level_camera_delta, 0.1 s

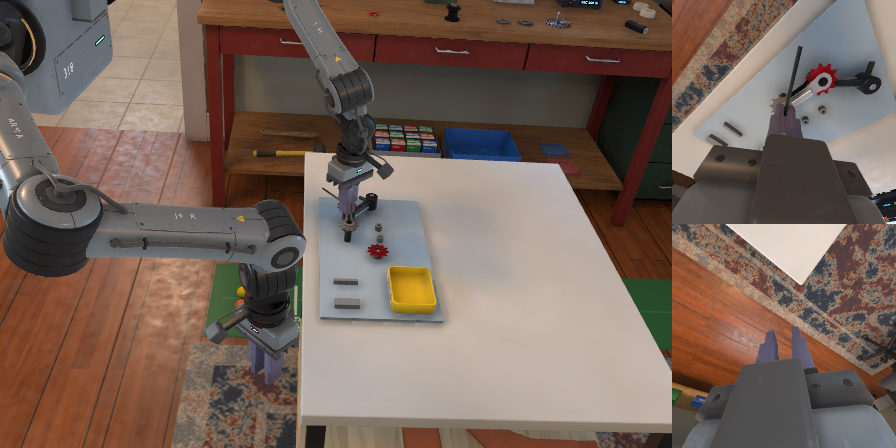R -53 869 781, 0 100 0, 74 0 -68, 22. L 86 884 1281, 0 100 1, 74 0 67, 3. Base. Camera 984, 4 59 81, 100 -7 0

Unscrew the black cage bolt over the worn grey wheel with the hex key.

R500501500500500500500 L504500502500556500497 B500500500
